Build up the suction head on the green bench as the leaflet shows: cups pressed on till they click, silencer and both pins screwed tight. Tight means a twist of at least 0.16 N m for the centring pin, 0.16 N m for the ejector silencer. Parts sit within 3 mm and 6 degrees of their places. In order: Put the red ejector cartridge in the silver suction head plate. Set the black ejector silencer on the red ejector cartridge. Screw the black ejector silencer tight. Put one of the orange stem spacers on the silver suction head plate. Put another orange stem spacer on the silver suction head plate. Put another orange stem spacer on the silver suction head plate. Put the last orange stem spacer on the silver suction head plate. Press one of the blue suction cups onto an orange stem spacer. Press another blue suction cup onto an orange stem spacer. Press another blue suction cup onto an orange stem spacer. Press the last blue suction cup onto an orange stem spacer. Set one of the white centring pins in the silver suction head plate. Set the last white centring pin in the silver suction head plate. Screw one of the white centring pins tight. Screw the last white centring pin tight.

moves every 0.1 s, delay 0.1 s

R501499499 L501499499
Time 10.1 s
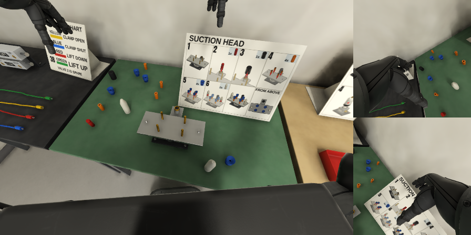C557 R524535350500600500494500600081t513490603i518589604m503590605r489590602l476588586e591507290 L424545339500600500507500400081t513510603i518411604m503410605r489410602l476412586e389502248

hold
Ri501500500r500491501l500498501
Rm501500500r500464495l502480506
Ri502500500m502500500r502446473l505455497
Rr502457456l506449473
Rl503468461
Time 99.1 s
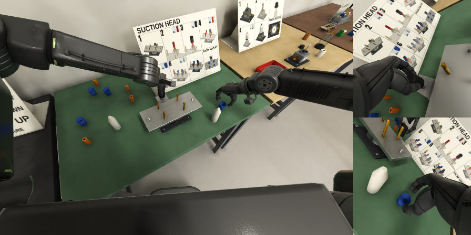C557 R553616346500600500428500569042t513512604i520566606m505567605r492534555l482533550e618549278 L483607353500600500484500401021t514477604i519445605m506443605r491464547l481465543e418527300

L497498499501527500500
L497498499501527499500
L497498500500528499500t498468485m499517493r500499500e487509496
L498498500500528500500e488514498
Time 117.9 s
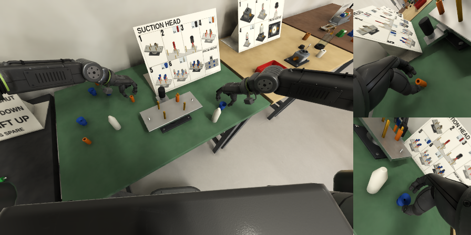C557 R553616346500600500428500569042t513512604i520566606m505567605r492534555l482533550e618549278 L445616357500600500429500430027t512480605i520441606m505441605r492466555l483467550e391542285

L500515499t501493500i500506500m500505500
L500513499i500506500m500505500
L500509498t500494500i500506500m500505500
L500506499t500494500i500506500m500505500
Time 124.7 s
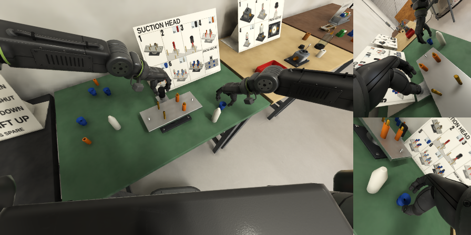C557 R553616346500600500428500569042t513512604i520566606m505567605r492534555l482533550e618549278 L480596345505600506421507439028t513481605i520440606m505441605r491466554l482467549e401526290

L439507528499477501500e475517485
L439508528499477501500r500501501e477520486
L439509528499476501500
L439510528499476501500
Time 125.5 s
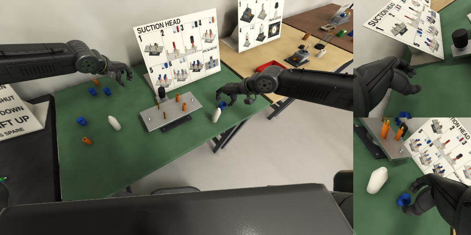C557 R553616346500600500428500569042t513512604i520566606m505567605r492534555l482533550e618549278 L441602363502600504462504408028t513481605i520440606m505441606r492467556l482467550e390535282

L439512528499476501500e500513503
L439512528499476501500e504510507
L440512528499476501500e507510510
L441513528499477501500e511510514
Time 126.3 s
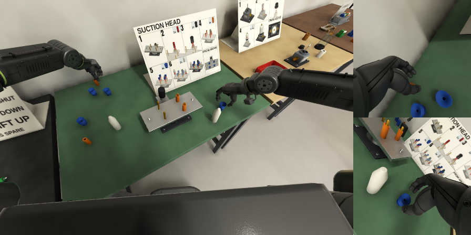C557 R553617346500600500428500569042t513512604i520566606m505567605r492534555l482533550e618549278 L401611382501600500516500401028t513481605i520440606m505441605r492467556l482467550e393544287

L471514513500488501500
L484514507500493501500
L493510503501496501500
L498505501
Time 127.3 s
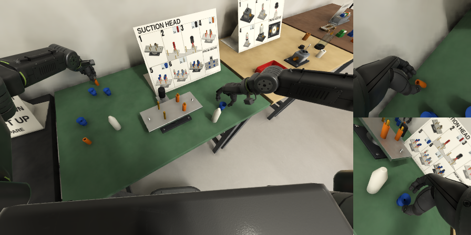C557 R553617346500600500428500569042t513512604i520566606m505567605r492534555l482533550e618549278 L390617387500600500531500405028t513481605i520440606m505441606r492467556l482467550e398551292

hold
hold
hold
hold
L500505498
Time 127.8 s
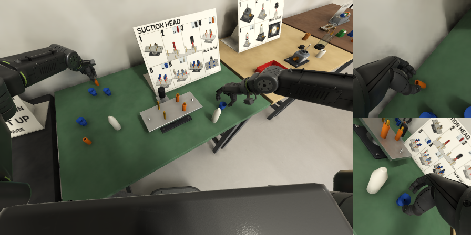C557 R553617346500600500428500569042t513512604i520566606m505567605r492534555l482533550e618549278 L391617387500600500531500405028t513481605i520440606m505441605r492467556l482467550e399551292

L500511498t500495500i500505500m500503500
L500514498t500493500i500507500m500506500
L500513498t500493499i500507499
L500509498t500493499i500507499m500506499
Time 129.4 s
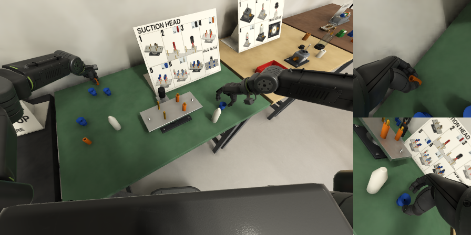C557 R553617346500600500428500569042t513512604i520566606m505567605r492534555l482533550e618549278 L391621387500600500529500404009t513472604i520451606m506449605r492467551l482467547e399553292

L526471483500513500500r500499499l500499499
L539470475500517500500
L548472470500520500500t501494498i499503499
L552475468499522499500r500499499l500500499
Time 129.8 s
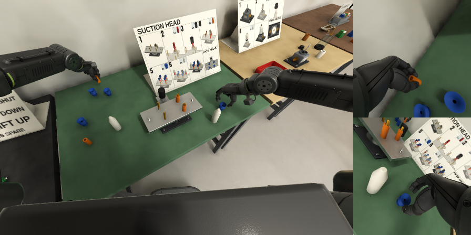C557 R553617346500600500428500569042t513512604i520566606m505567605r492534555l482533550e618549278 L400613382499600501516501401009t513472604i520451606m506449605r492466551l482466546e394547288

L554477467499523499500e487484483
L554479466499523499500e490485485
L555481465499523499500
L555482465499523499500
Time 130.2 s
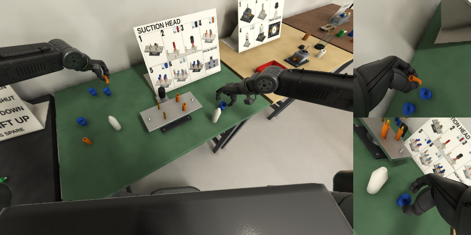C557 R553616346500600500428500569042t513512604i520566606m505567605r492534555l482533550e618549278 L420604370500600500486500401009t513471604i520451606m506449605r492465550l482466545e388539280

L556483465499523500500
L556483466499523500500
L556484466499523500500e502491500
L556484466500523499500e504490502
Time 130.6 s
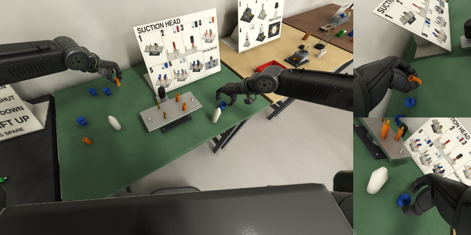C557 R553616346500600500428500569042t513512604i520566606m505567605r492534555l482533550e618549278 L439598359499600500461500408009t513471604i520451606m506449605r492465550l482466545e387536278

L556486465499523499500e507489505
L556486465499523499500
L556487465499523499500
L556488466499522499500
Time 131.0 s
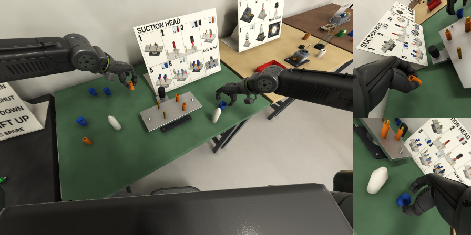C557 R553616346500600500428500569042t513512604i520566606m505567605r492534555l482533550e618549278 L455594349499600500441500420009t513471604i520451606m506449605r492465550l482466545e388533279

L555489467500522499500
L550491469500520500500
L543493473500518500500e517493515
L534498478499514499500
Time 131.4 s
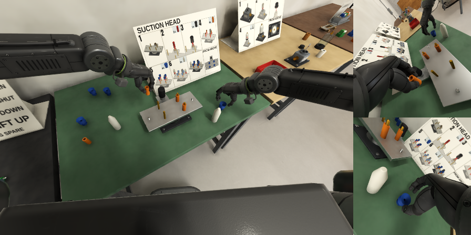C557 R553616346500600500428500569042t513512604i520566606m505567605r492534555l482533550e618549278 L475590337499600500421500438009t513471604i520451606m506449605r492465550l482466545e394531285

L523504485499509499500
L512507491499505499500
L505506495
Lt499495499
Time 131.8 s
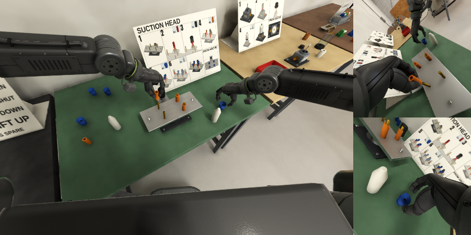C557 R553616346500600500428500569042t513512604i520566606m505567605r492534555l482533550e618549278 L481592334500600500416500445009t513471604i520451606m506449605r492465550l482466545e397530288

L500501498
hold
hold
hold
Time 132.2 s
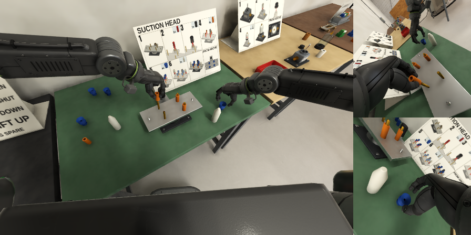C557 R553616346500600500428500569042t513512604i520566606m505567605r492534555l482533550e618549278 L481592334500600499416500445009t512472604i520451605m506449605r492465550l482466545e397531288

hold
L498500499
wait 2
Lt501494498
hold
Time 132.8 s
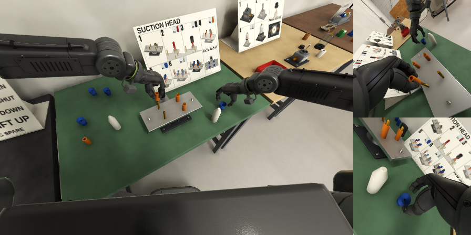C557 R553616346500600500428500569042t513512604i520566606m505567605r492534555l482533550e618549278 L481593334500600499416500445009t512472604i520451605m506449605r492465550l482466545e397531288

hold
L499502498501500498500
L498505497501500496500
L498506497501500496500
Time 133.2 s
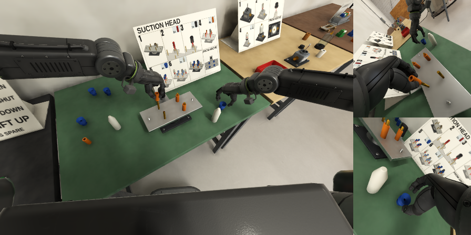C557 R553616346500600500428500569042t513512604i520566606m505567605r492534555l482533550e618549278 L481593333501600500416501445009t513471604i520451605m506449605r492465550l482466545e396531288

L499506497
L500506498
L500506499
L500504499
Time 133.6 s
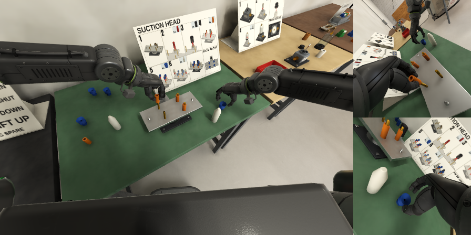C557 R553616346500600500428500569042t513512604i520566606m505567605r492534555l482533550e618549278 L481596333504600500416504445009t513471604i520451605m506449605r492465550l482466545e395534287

hold
hold
hold
L499507499
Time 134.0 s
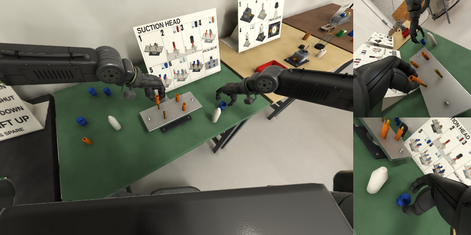C557 R553616346500600500428500569042t513512604i520566606m505567605r492534555l482533550e618549278 L481596333504600500416504445009t513471604i520451605m506449605r492465550l482466545e395534287

L499515499
L499522499
L500524499
L500521499e503508505
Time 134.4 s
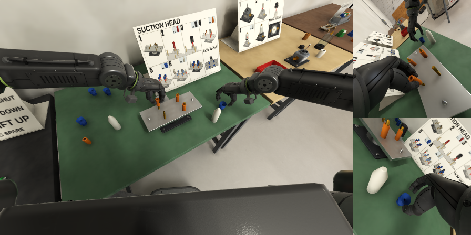C557 R553616346500600500428500569042t513512604i520566606m505567605r492534555l482533550e618549278 L481602333504600500416504445009t513471604i520451605m506449605r492465550l482466545e395537288

L499517499t500496499m500502500e503506504
Lt500499500i500501500m500501500
Lt500501500i500499500m500499500
L500500499t500501500i500498500m500498500
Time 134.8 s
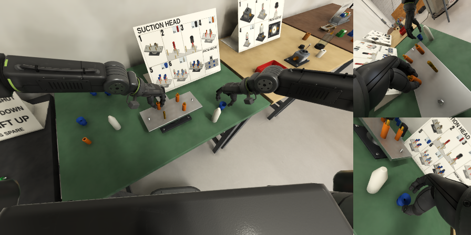C557 R553616346500600500428500569042t513512604i520566606m505567605r492534555l482533550e618549278 L481607333504600500416504445010t513472604i520450606m506449605r492465550l482466545e396538289

L500496499t500502500i500498500m500498500
L500487499t500502500i500497500m500497500
L498477498t500505500i500493500m500495500r500500501l500500501
L489468494500503500500r500501502l500501502
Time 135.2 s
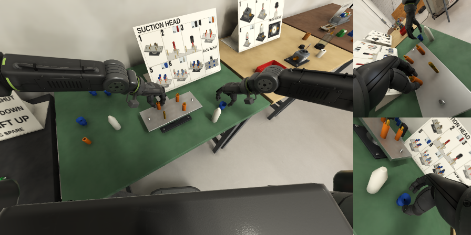C557 R553616346500600500428500569042t513512604i520566606m505567605r492534555l482533550e618549278 L481604333504600500416504445015t513475604i520448606m506446605r492465550l482466545e396538289

L477465489500505500500t500502500i500498500m500499500r500502503
L462475482500508500500t500503500i500497500m500498500r500502503l501501502
L449488476500510501500m500498500l501501502e464509458
L442499473500512501500r500500502l500500501e463515452
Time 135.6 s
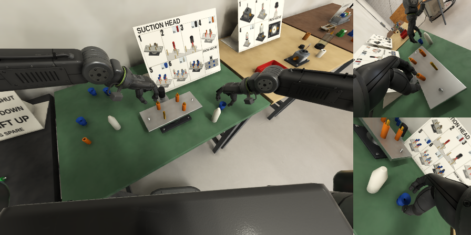C557 R553616346500600500428500569042t513512604i520566606m505567605r492534555l482533550e618549278 L470594328504600501412504452025t513479604i520441606m506442605r492467553l482468548e386536278

L439506472500512501500l500500501e466519449
L440510473499512501500t500501500l500500501
L440512473499512501500r500499501
L440514473499512502500l500500501
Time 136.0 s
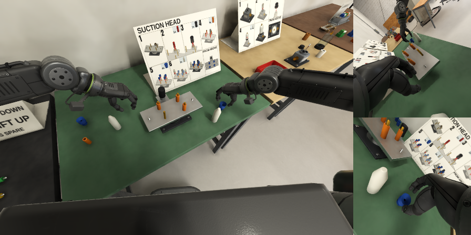C557 R553616346500600500428500569042t513512604i520566606m505567605r492534555l482533550e618549278 L452597321503600501407503463027t513480604i520441606m506441605r492467555l482468549e377541265

L440516473500512502500
L441518473500512502500
L441519473499512501500
L443521474499511501500
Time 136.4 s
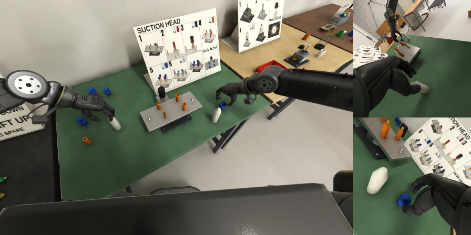C557 R553616346500600500428500569042t513512604i520566606m505567605r492534555l482533550e618549278 L429603311502600501403502478027t513480604i520441606m506441605r492466555l482468550e371550244

L447523475499511502500
L454524479500510502500
L463524483500509502500
L476522488
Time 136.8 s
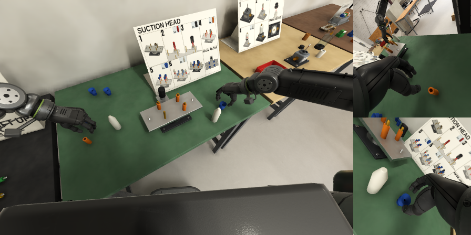C557 R553616346500600500428500569042t513512604i520566606m505567605r492534555l482533550e618549279 L415610305501600501401501488027t513480604i520441606m506441605r492466555l482468550e370552236

L487519493
L495513497
L499506499500501501500
L500502499
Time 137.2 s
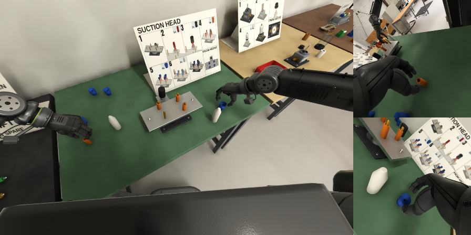C557 R553616346500600500428500569042t513512604i520566606m505567605r492534555l482533550e618549278 L410616303500600500400500492027t513480604i520441606m506441605r492466555l482468550e370553234

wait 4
L501499499
L502499499
hold
hold
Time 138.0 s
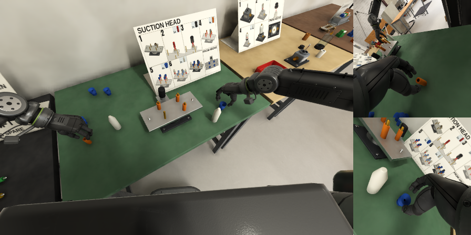C557 R553616346500600500428500569042t513512604i520566606m505567605r492534555l482533550e618549278 L410616302500600500400500492027t513480604i520441606m506441605r492466555l482468550e370553234

hold
L501506499
L501512498t500497500i500504500m500503500
L501515498t500495500i500506500m500505500
L501514498i500506500m500505500
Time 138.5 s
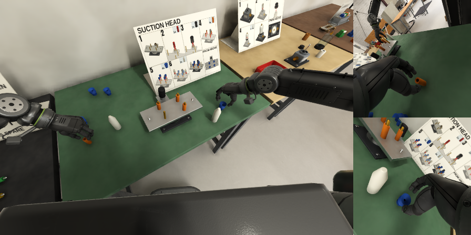C557 R553616346500600500428500569042t513512604i520566606m505567605r492534555l482533550e618549279 L410618302500600500400500492026t513480604i520441606m506442605r492466555l482468550e370553235

L501510499t500496500i500507500m500505500
L501506499t500496500i500506500m500505500
Lt500496500i500507500m500505500
L500501499t500498500i499507499m500505500
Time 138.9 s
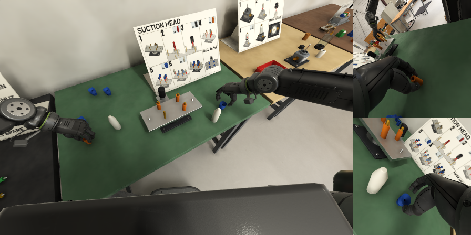C557 R553616346500600500428500569042t513512604i520566606m505567605r492534555l482533550e618549278 L411622302500600500400500492013t513475605i520449606m506448605r492466555l482468550e370553236

Lt500501500i499502499m500505500
Lm500505500
Lm500506499
Lt501492498i500505499m500501499
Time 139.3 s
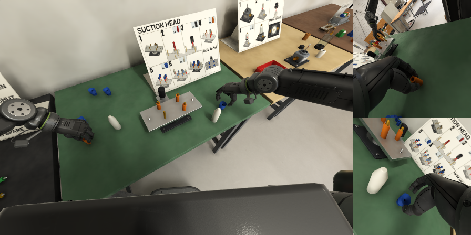C557 R553616346500600500428500569042t513512604i520566606m505567605r492534555l482533550e618549278 L411622302500600500400500492011t512476605i520452606m506454606r492466555l482468550e370553236

Lr500500498l500499498
hold
L502494499r500500497
L504486500500499500500i498505498l501500498
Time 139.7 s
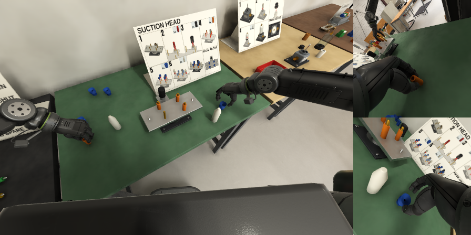C557 R553616346500600500428500569042t513512604i520566606m505567605r492534555l482533550e618549278 L411622302500600500400500492008t512474604i521452606m506455605r492466554l482467548e370553236

L514478503500497500500
L529473506500494500500
L543472510500491500500
L552473512500490499500
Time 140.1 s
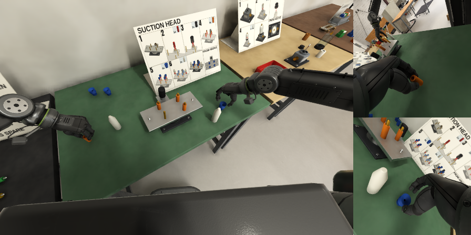C557 R553616346500600500428500569042t513512604i520566606m505567605r492534555l482533550e618549279 L415616303500600500401500489008t512474604i520452606m506455605r492466552l482467547e370553236

L557474513500489499500t502495499r500499499l500499500
L559475513500489499500
L559476514500489499500t502494499i499506498
L560477514501489499500r499500499l500500499
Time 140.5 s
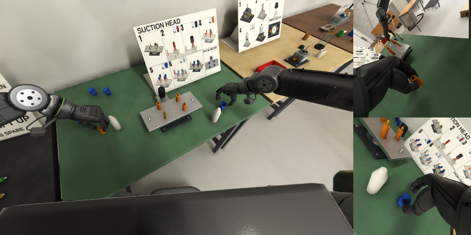C557 R553616346500600500428500569042t513512604i520566606m505567605r492534555l482533550e618549278 L433608308499600499403499477008t512474604i520452606m506455605r492465551l482466546e371551244

L560477513501489499500t502493498m499501499e516473549
L560478513501489499500e520468551
L560479513501489499500r500499499
L560480513500489499500
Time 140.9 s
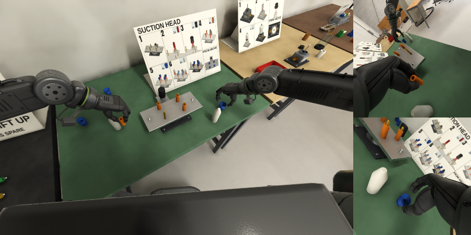C557 R553617346500600500428500569042t513512604i520566606m505567605r492534555l482533550e618549278 L453600313500600500406499465007t512473604i521452606m505455604r491466550l482466546e375545260

L560481513500490499500
L558482514501490499500e539474549
L554485512501491499500
L547488510501492499500
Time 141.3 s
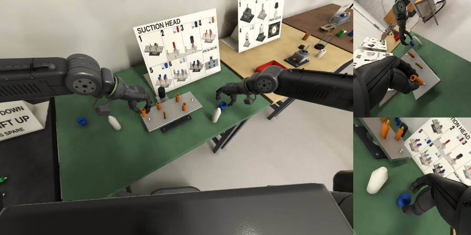C557 R553617346500600500428500569042t513512604i520566606m505567605r492534555l482533550e618549278 L473594318500600499411499454007t512473604i521452606m505456604r492465550l482466545e386535277

L536494508501493499500t503494499
L524501505
L513505503
L505505501500499500500
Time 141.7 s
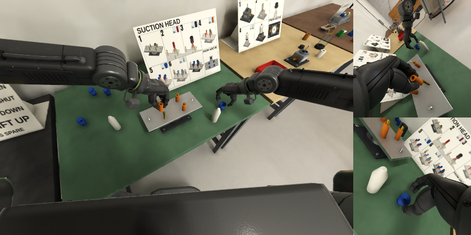C557 R553617346500600500428500569042t513512604i520566606m505567605r492534555l482533550e618549278 L486591321500600500416500446007t512473604i521452606m505456604r492465550l482466545e396531288

L501503500500499500500
hold
hold
hold
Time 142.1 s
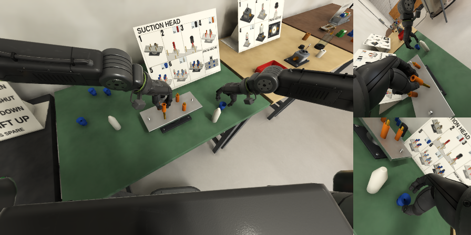C557 R553617346500600500428500569042t513512604i520566606m505567605r492534555l482533550e618549278 L488593322500600500416500445007t512474605i521452606m505456604r492465550l482466545e398531289

hold
hold
L499500498
L498500498
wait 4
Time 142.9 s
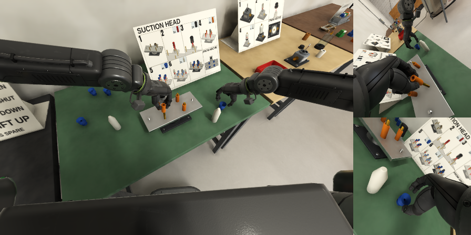C557 R553617346500600500428500569042t513512604i520566606m505567605r492534555l482533550e618549278 L488593321500600500416500445007t512474605i521452606m505456604r492465550l482466545e398531289

L499502500501500496500
L498505501501500494500
L497506501501500494500
L498506500
L499506499
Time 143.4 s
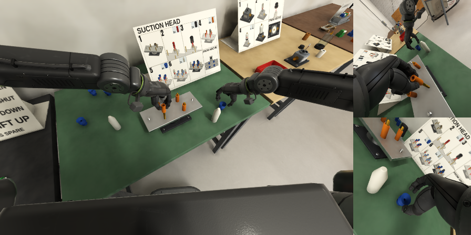C557 R553617346500600500428500569042t513512604i520566606m505567605r492534555l482533550e618549278 L488594322505600500416504445007t512474605i521452606m505456604r492465550l482466545e396534288

L500506499
L500504499
hold
hold
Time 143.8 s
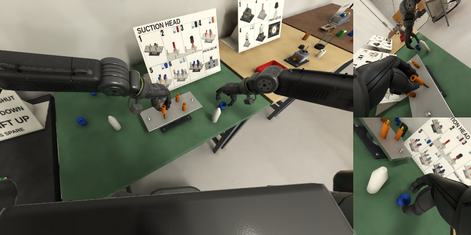C557 R553617346500600500428500569042t513512604i520566606m505567605r492534555l482533550e618549278 L487596322506600501416505445007t512474605i521452606m505456604r492465550l482466545e395535288

hold
R500507499 L499507499t504492498i497508497m500501500
R500514498t500503500i500497500m500497500 L499515499t504486496i497511496m500504499l500500499
R500517498t500506500i500495500m500495500 L500522499t504482494i497513495m500506497r500500499l500499499e502512505
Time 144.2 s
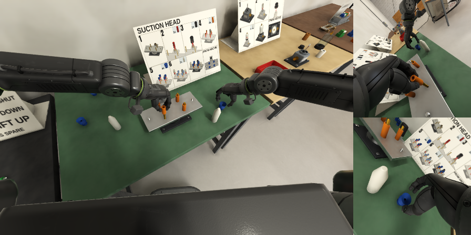C557 R553618346500600500428500569041t513512604i520566606m505566605r492534555l482533550e618549278 L487598322506600501416506445007t513474605i520452606m505456604r492465550l482466545e395536288

R500515499i500494500m500495500 L500524499r500500498l500499498e502513505
R500511499t500505500i500494500m500495500 L500521498t504482493i496515494e501511504
R500507499t500504500i500494500m500495500 L500516498t503486496i497511496m500501500e501509503
Rt500504500i500494500m500495500 Lt501496499i499504499m500500501r500500501l500500501
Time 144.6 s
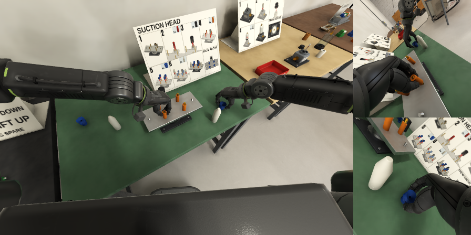C557 R554623346500600500427500569028t513519605i520558606m505559605r492534555l482533550e617551279 L488606322506600501416505445004t513472604i520451606m505460602r492465548l482465543e396541290

R500501499t500504500i500494500m500495500 L500503499t500501500i501500500m500499500
Rt500499500i500499500m500495500 L500499499t500502500i500499500m500498500
Rm500495500 L500497499t500502500i500498500m500497500
Rt500502500i500496499m500499500 L500489499t500502500i500498499m500497500
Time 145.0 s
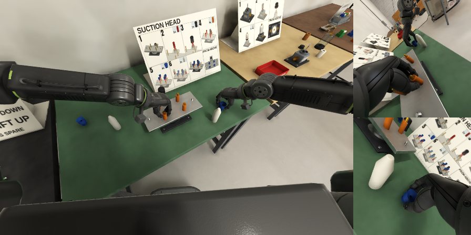C557 R554623346500600500428500569025t513518605i520557606m505554606r492534555l482533550e617551279 L488606322506600501416505445008t512475605i521450606m505458602r492465549l481465544e396541290

Rt501511498i499493498m500498499r500500499l501500499 L499480499t500505500i500494499m500491501r500500501l500501501
Rt501517496i499491498m500496498r500500497l501500498 L499472499t500506500i500492499m500488502r500502503l500500501
L499470498t500504500m500489502l501502503
R499499499i499491498m500495498l501500498 L500478498t501500500i499497500m500493502r500501503l501501503
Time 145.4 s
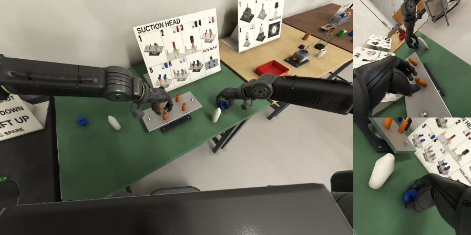C557 R554623346500600500428500569019t512523604i520555606m505553605r492534553l482533548e617551279 L487599322506600501416506445023t512480605i521443605m505447604r492466552l481466546e396537288

Rr500500498l501500498 L500488499t500499500m500496501l500500502
Rt502512497i498490497m500494498r500500498 Lr500500502l500500501
Rt502513497r500500498l500500498 Lr500500502l500500501
Rr500500498l500500498 Ll501501502
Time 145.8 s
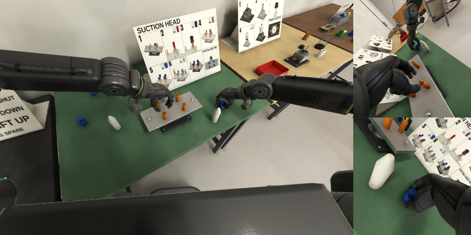C557 R554623346500600500428500569018t512522604i520554606m505552605r492533551l483533546e617551279 L488596322506600501416505445025t512479605i520442605m505443605r492466554l482467548e396535288

Rt502514496r500500498 Ll500500501
Rt503515496r500500498l500500498 Lr500500501l500500501
Ri499490497r500501498
R499499499l500501499
Rt502516496
